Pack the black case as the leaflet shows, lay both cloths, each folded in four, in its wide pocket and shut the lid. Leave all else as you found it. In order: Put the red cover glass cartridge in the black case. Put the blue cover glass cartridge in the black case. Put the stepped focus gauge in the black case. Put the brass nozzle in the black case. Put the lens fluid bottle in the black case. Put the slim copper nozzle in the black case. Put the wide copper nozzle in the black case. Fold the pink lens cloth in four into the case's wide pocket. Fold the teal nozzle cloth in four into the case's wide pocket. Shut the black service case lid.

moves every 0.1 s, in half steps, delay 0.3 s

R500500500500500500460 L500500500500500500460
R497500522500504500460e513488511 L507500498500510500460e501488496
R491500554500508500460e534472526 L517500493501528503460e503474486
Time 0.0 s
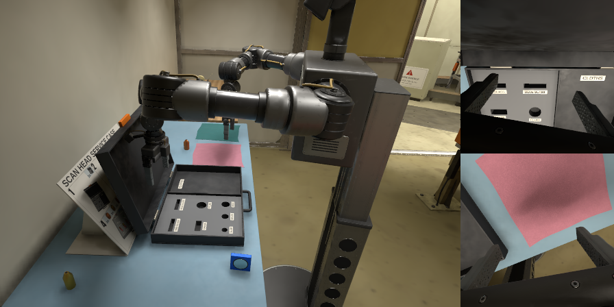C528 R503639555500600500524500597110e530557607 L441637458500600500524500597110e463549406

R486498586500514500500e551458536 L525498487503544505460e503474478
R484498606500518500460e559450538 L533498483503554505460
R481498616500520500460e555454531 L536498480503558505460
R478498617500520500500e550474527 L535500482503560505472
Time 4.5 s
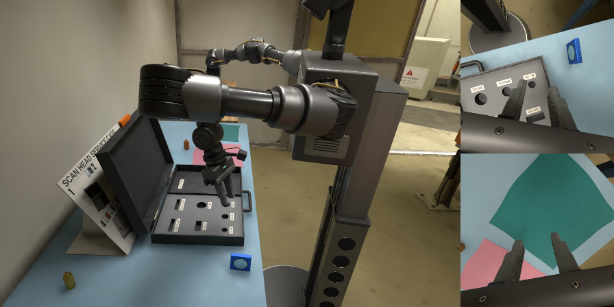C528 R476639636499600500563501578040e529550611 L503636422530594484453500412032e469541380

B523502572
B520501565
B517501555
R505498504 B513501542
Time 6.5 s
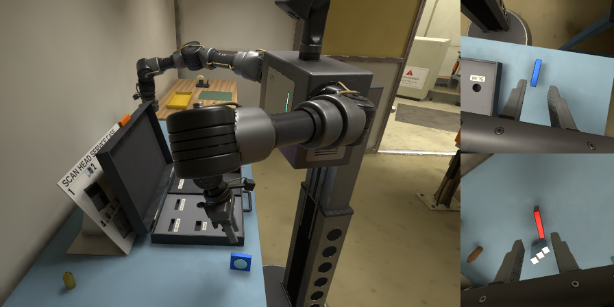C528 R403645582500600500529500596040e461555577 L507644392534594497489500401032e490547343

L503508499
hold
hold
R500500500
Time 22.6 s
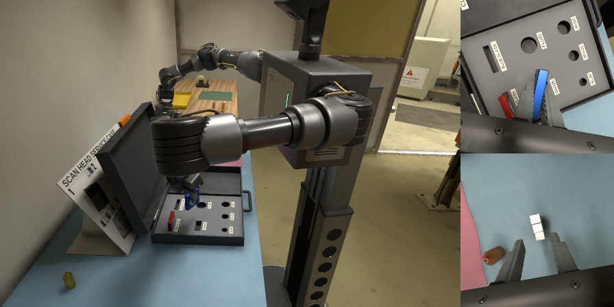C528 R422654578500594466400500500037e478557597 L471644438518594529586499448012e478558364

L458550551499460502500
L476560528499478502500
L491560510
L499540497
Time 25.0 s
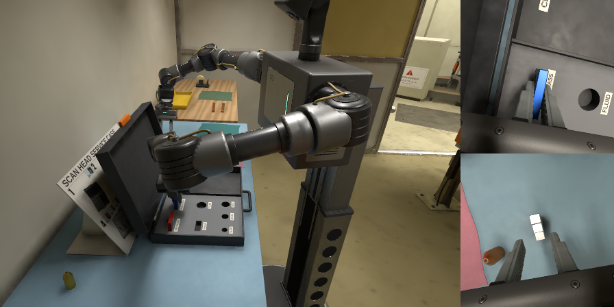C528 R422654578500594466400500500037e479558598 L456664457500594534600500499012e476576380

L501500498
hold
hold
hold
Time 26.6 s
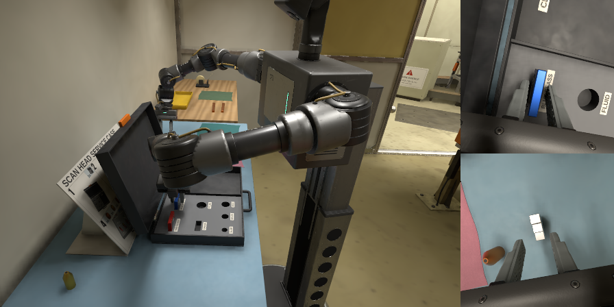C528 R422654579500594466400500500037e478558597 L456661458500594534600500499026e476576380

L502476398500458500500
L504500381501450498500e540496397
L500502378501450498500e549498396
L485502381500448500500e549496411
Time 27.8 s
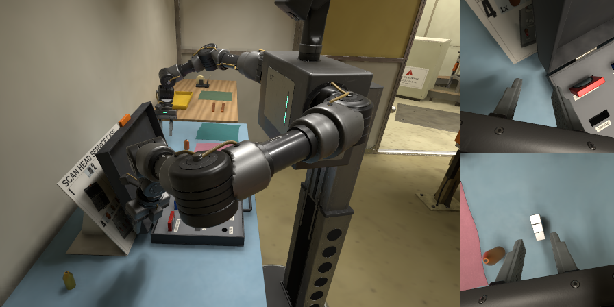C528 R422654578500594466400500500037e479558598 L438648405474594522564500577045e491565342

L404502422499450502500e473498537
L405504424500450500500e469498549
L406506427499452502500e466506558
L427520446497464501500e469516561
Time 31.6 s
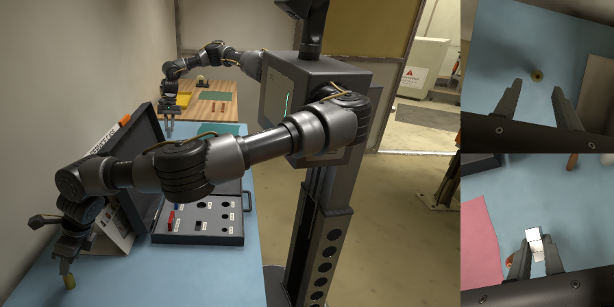C528 R430644569499594467400500500017e486554603 L400653375466594501502500600045e480569361

R564500403498502499500e499502497
R564498403
R564500403
R561498400
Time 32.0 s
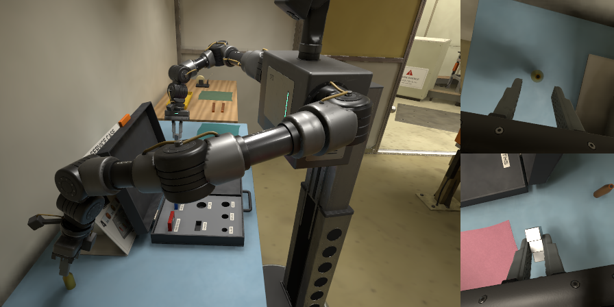C528 R443644549499594466400499500017e490554606 L400653375466594501502500600045e480569361

R557500399
R552500395
R543498394e427498434
R538498392e420496419
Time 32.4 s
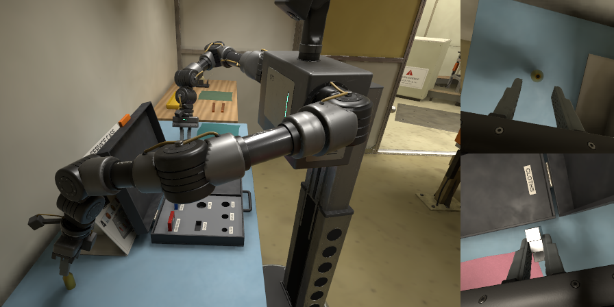C528 R455644530499594466400499501017e485555603 L400653375466594501502500600045e480570361

R533498389e414498404
R531500388e416502392
R524498388
R520498389
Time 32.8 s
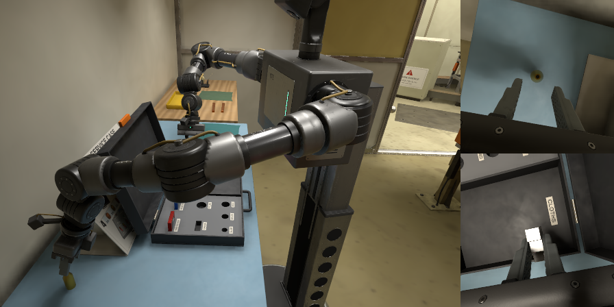C528 R464644508499594466400500501017e471555590 L400653375466594501502500600045e480569361

R521498387
R521498387
R521500387e459498364
R521498387e471494364
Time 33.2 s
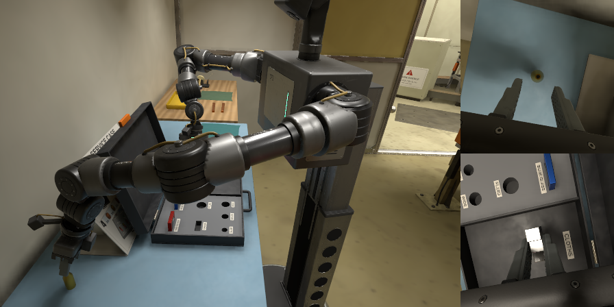C528 R468644485499594466400500501017e455556567 L400653375466594501502500600045e480569361

R521498387e483498368
R521498387e492498371
R520500389
R521500387
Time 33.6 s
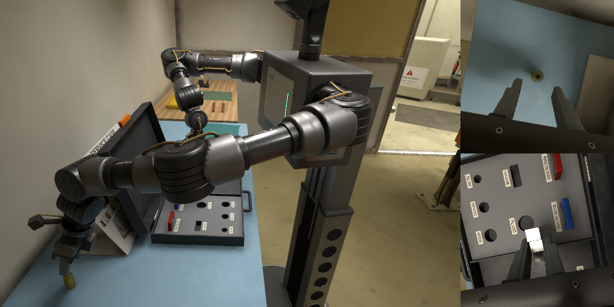C528 R472644462499594466400500501017e446555539 L400653375466594501502500600045e480569361

R521506391
R516526413
R510548438e516540440
R506560470e510546470
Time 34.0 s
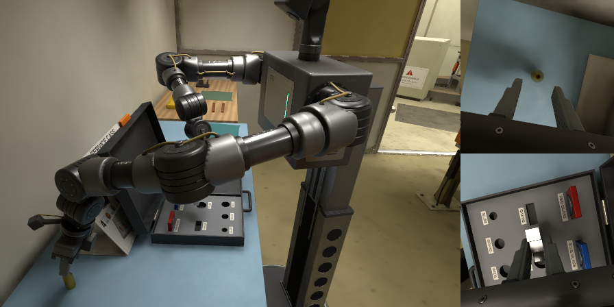C528 R476645439500594466400500501017e446556514 L400653375466594501502500600045e480570361

R501554490
R499534502
hold
hold
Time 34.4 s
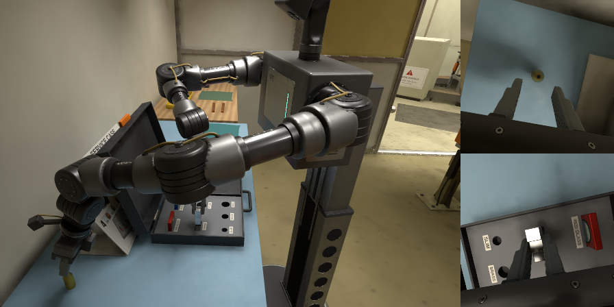C528 R478654428499594466400500501017e449563500 L400653375466594501502500600045e481569361

hold
hold
R499502502
R499506504500502500500
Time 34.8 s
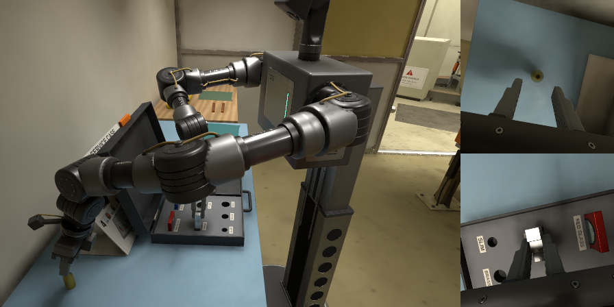C528 R478657428499594466400500501017e450567500 L400653375466594501502500600045e480570361

R499510504
R499512504
R499512502
R499512502
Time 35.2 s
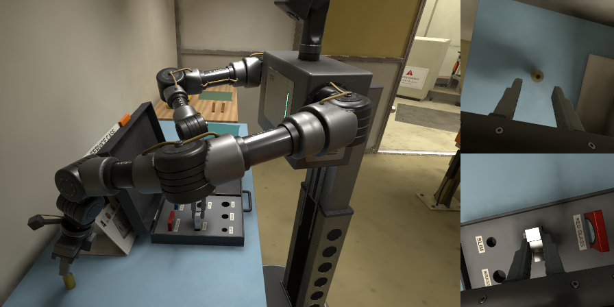C528 R478658428499594466400500502017e450567500 L400653375466594501502500600045e481570361

R498510499
R498510499
R500512500
R502512501
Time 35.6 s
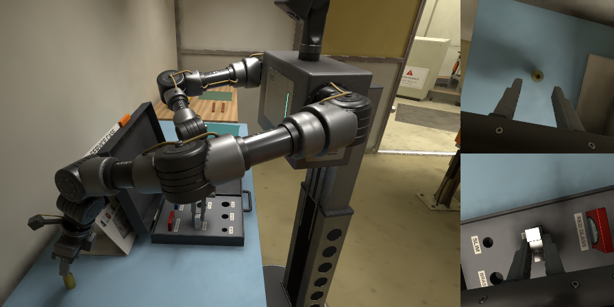C528 R478661428499594466400500502017e450569501 L400653375466594501502500600045e480570361

R502512501
R500510500
R500512500
R499512502
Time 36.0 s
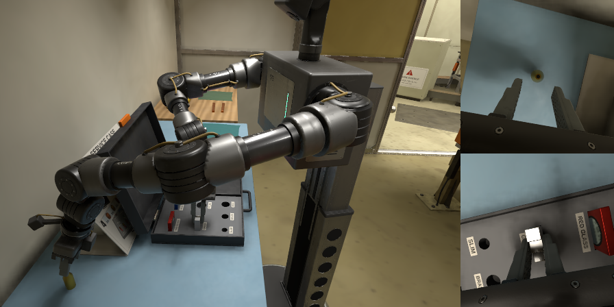C528 R478663428499594466400500502017e450572501 L400653375466594501502500600045e480570361

R499512502
R499510502
R500500500
hold
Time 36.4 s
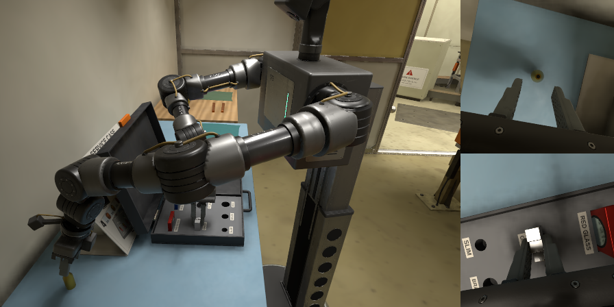C528 R478666428499594466400500502017e450574501 L400653375466594501502500600045e480570361

hold
hold
hold
hold
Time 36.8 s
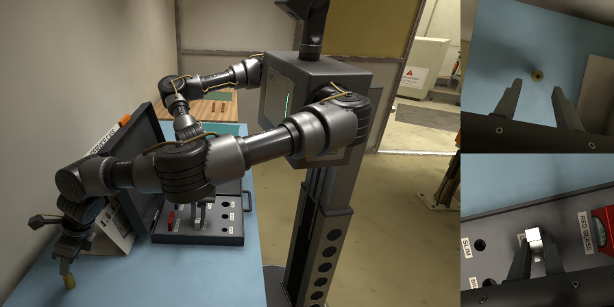C528 R477666428499594466400500502017e450574501 L400653375466594501502500600045e480570361

R502500501500500500514
hold
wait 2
R500496500
R500468500
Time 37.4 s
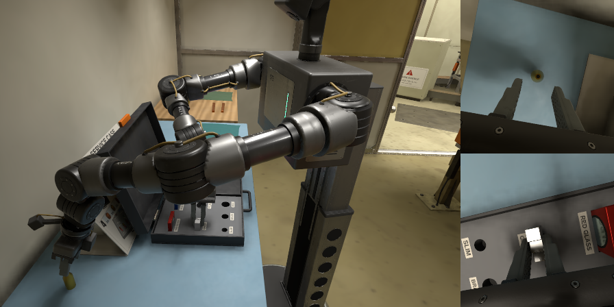C528 R478666428499594466400500502024e450574501 L400653375466594501502500600045e480570361

R499436502
R497414516
R494412536501500498524e485424533
R487440570
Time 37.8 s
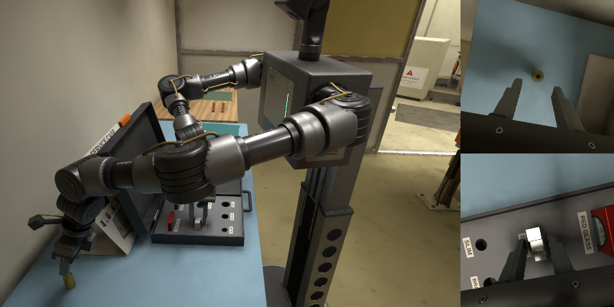C528 R478664428499594466400500502031e450573501 L400653375466594501502500600045e480570361

R482474597
R481498616500500500500
R479502620e493494624
R482502618
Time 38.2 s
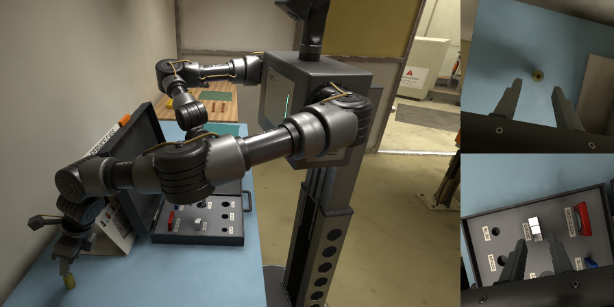C528 R476648435499594466400500502037e447560508 L400653375466594501502500600045e480570361

R481500616
R483502616
R480502618
R480502618
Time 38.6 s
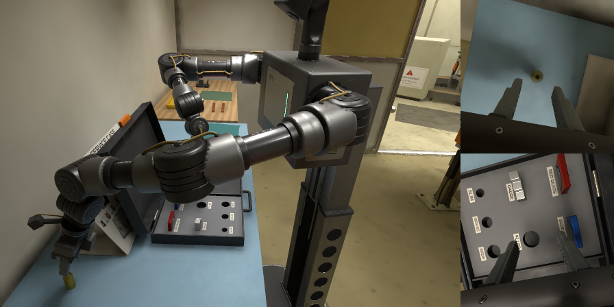C528 R472647459499594465400500502055e446559533 L400653375466594501502500600045e480569361

R481502616e556494630
R483502616e565490629
R481500616
R479502615
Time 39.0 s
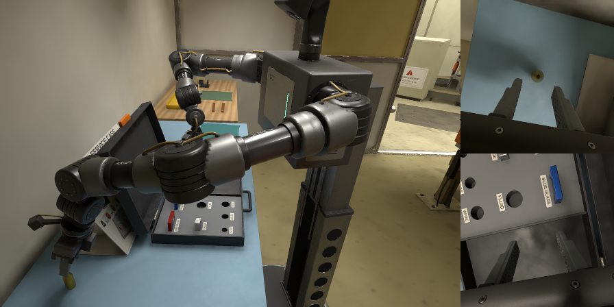C528 R469648482499594465400500502055e452560561 L400653375466594501502500600045e481569361

R472502615500502500500
R462502609500504500500
R447500603502508501500
R427500586502512501500e541488537
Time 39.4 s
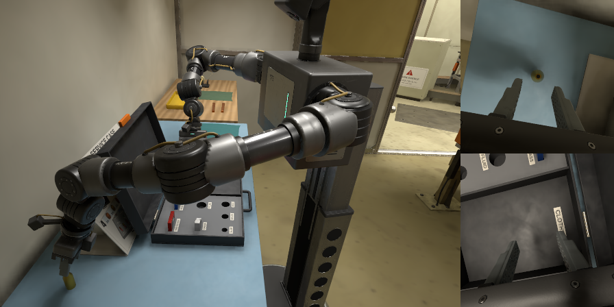C528 R465648506499594465400500502055e468558587 L400653375466594501502500600045e481570361

R410502569502516501500
R393502549500520500500
R386502534500522500500
R381500522500522500500
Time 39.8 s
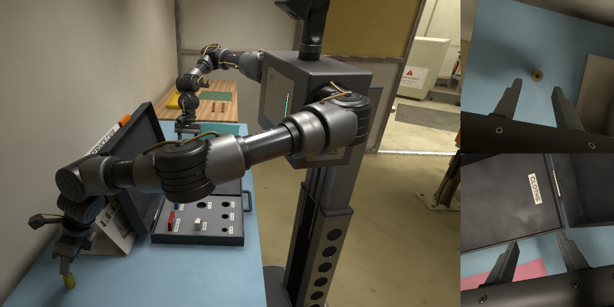C528 R455648527498594466400500507055e482557600 L400653375466594501502500600045e480570361

R381500515502524501500e451496456
R380500513502524501500e447498449
R380500511502524501500e445500444
R382502513500524500500e447502438
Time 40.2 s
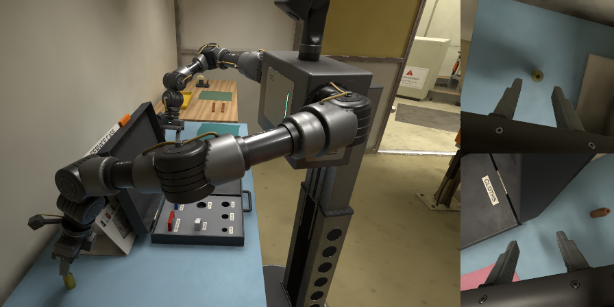C528 R433649535493594466402501521055e478557597 L400653375466594501502500600045e480570361

R382502513499524502500
R382504513501524503500
R385508510501522503500
R411520502502516501500
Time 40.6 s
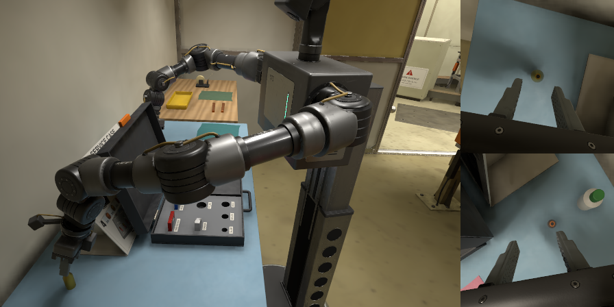C528 R408649538488594468407501537055e467557586 L400653375466594501502500600045e480570361

R441532495502510501500
R471526492502506501500
R491512497
hold
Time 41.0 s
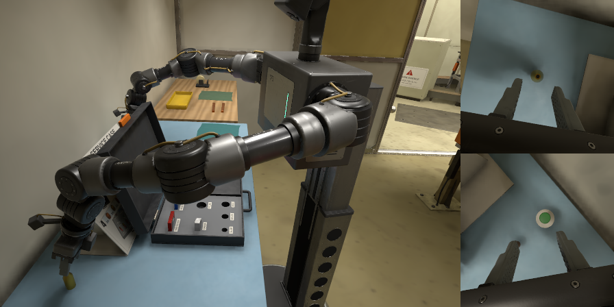C528 R386650541484594470413501550055e456561569 L400653375466594501502500600045e480570361

hold
hold
L494522500
L487544500
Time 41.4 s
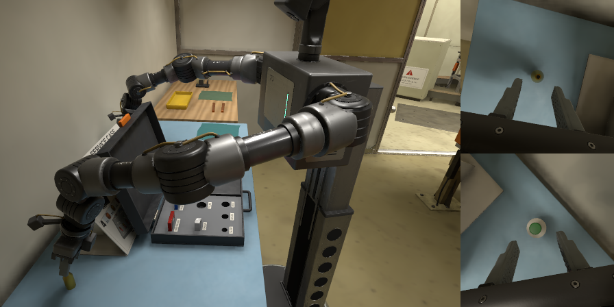C528 R382654540483594471415500552055e454564564 L400653375466594501502500600045e480570361

L485558501
L483554501
L485544501
L487534500
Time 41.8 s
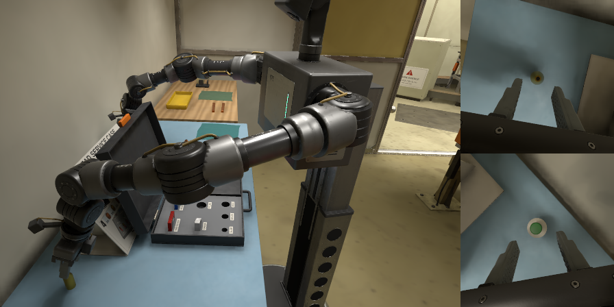C528 R383654540483594471415500552055e454564564 L399657375466594501502500600045e480572364

L492518497
hold
hold
L500500500500500500460
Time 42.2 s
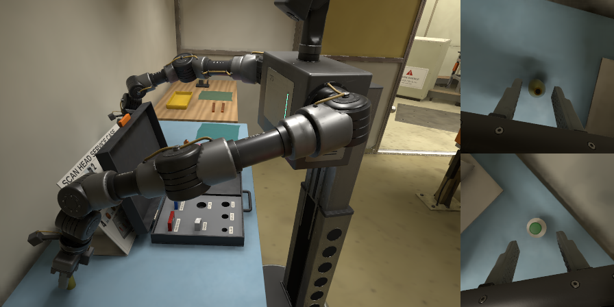C528 R382654540483594471415500552055e454564564 L396667375466594501502500600045e477580376

L500500500500500500460
L501500503500500500460
hold
L501500498500500500470
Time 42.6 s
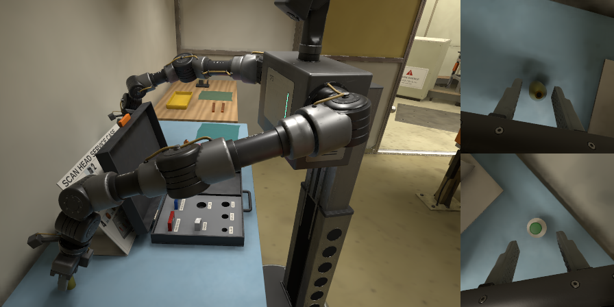C528 R383654540483594471415500552055e454564564 L395668375466594501502500600045e477581378

hold
L500500500
hold
hold
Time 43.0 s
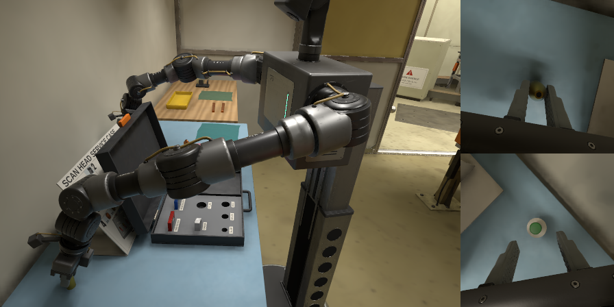C528 R383654540483594471415500552055e454564564 L395668375466594501502500600023e477581378

hold
hold
L511472499
L523440499
L531406496e524432388
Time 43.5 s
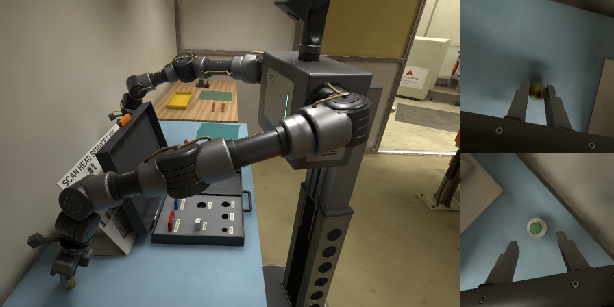C528 R383654540483594471415500552055e454564564 L395668375466594501502500600023e477581379

L537402497
L532412498
L525434502
L512464502
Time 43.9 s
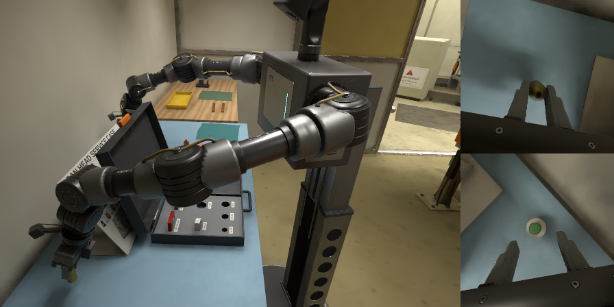C528 R382654540483594471415500552055e454564564 L399658375466594500502500600023e480573363

hold
hold
hold
L502498501
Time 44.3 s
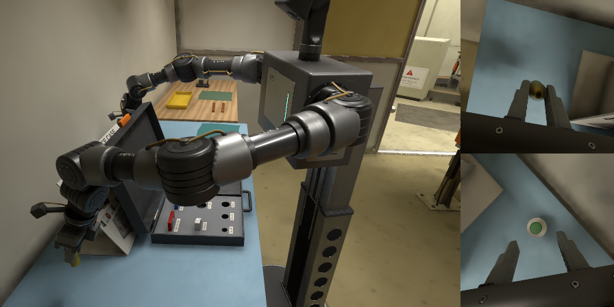C528 R383654540483594471415500552055e454564564 L404644375465594501502500600023e483565354

R499510497
R493530489499500502500
R489548482
R487552481
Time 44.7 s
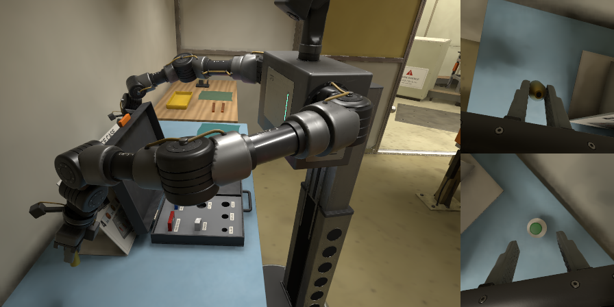C528 R383654540483594471415500552055e454564564 L404644375466594501502500600023e483565354

R490548484
R494540487
R496526492
hold
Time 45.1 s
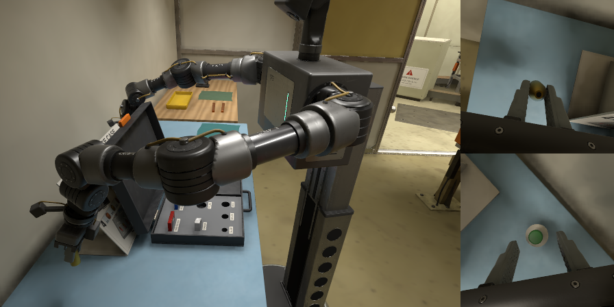C528 R381662537482594471415500552055e452570558 L404644375466594501502500600023e483565354

hold
hold
R500500500500500500460
R500500500500500500460
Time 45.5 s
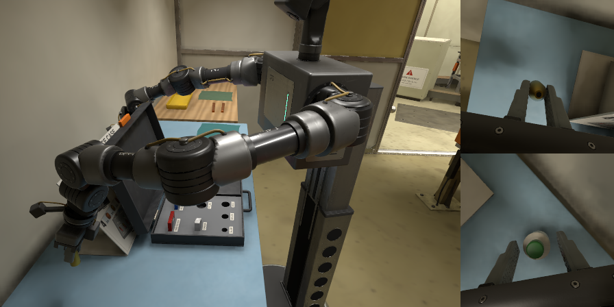C528 R380668535482594471415500552055e451575552 L404644375466594501502500600023e483565354

R500500500500500500460
R500498500500500500460
R500498500500500500465
hold
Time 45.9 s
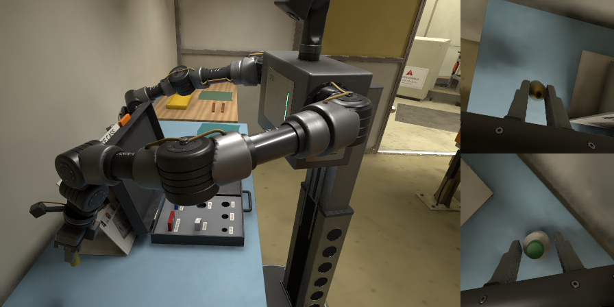C528 R380668535482594471415500552040e451575552 L404644375466594501502500600023e483565354

R502500501
hold
hold
hold
hold
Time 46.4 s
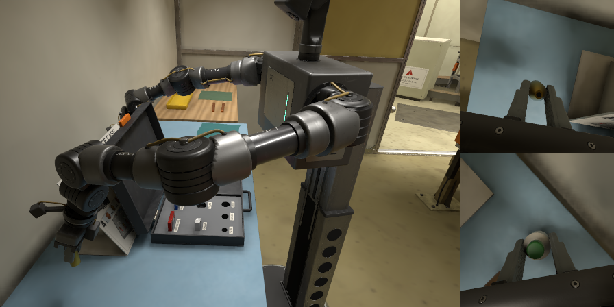C528 R380668535482594471415500552034e451575552 L404644375466594501502500600023e483565354

hold
R507466511
R512432521
R517400531
R530396531e523416577
R558414523501492498500e537426586
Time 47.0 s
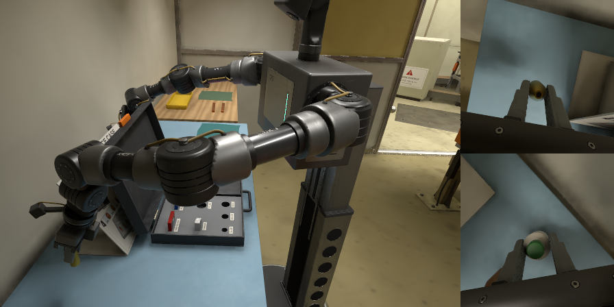C528 R380664536482594471415499552034e452574554 L404644375466594501502500600023e483565354

R591446511501484498500e552452597
R613474502499478497500e560474598
R621490496498476499500e563482590
R625498493498476499500
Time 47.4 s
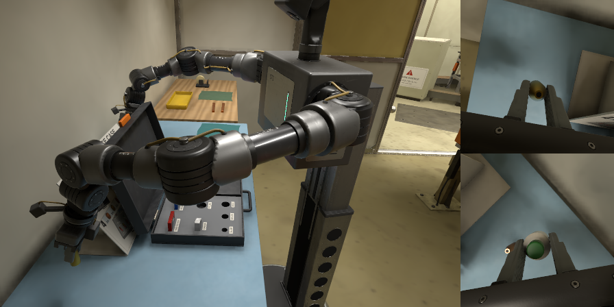C528 R389646541483594471413499549034e457558571 L404644375466594501502500600023e483565354

R625500491501476498500
R623500490501476498500
R626500489499476497500
R626500489498476499500
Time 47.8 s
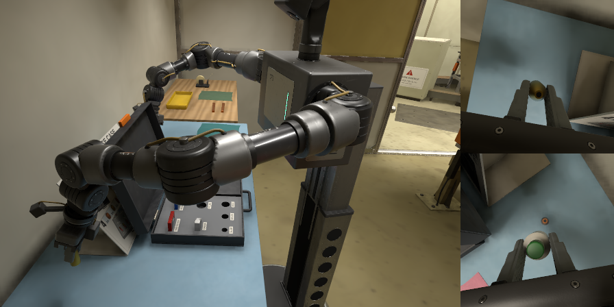C528 R413644541487594468406499535034e470554589 L404644375466594501502500600023e483565354

R625500485498476499500e550500540 Le501500498
R620502468498474499500
R610500448501472498500
R594500426501470498500
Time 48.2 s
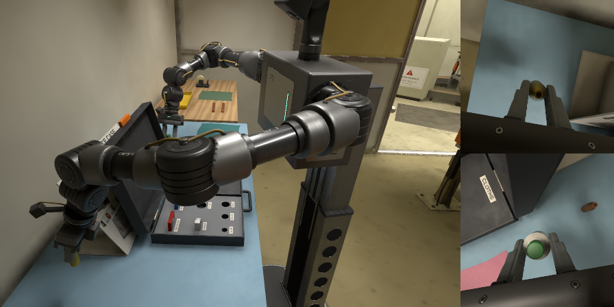C528 R437644538493594467402499519034e482555600 L404644375466594501502500600023e483565354

R575500407501472498500
R557500392499474497500
R542500387498476499500e414496417
R534500385498476499500
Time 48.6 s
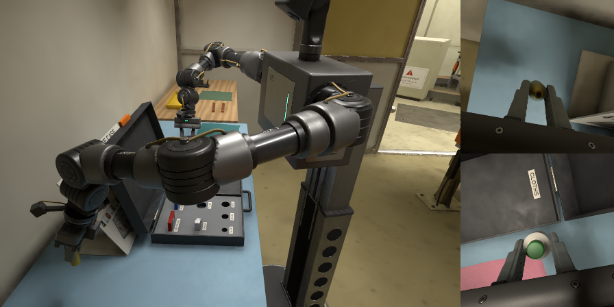C528 R458644527499594466400500500034e485555602 L404644375466594501502500600023e483565354

R532498384500476500500
R531500382500476500500
R529498381500476500500
R528498383500476500500e437502367
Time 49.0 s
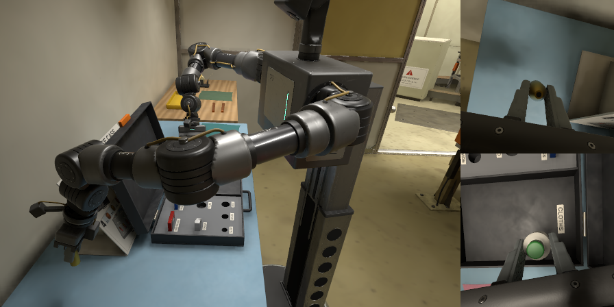C528 R466644504506594466401500483034e468555587 L404644375466594501502500600023e483564354

R530498384500478500500e449498363
R530500384498478499500e461500365
R531506388498478499500e471504370
R525526405500480500500e484524389 Le500502500
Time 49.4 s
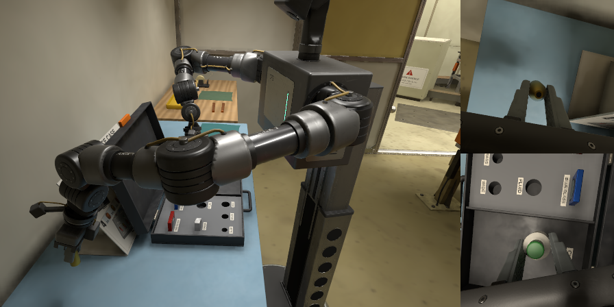C528 R472644480511594468406500467034e452556561 L404644375466594501502500600023e483565354

R519546430499486502500e494544418
R510560463e500552456
R504560487
R500536500
